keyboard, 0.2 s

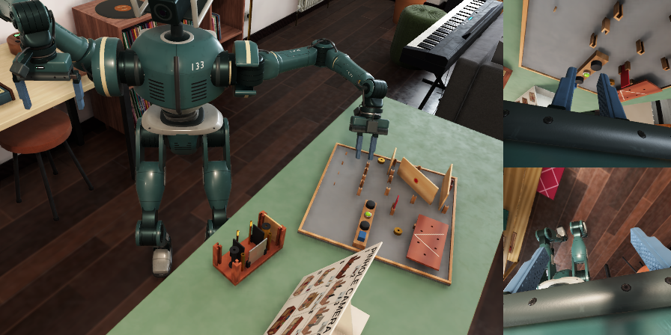R -430 581 867, 0 100 0, -100 0 -10, 110. L 417 835 1051, -4 86 -50, 100 1 -6, 29. Base. Camera 976, 5 65 76, 100 -7 0

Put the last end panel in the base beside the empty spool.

L> d36 f3 w28 e6
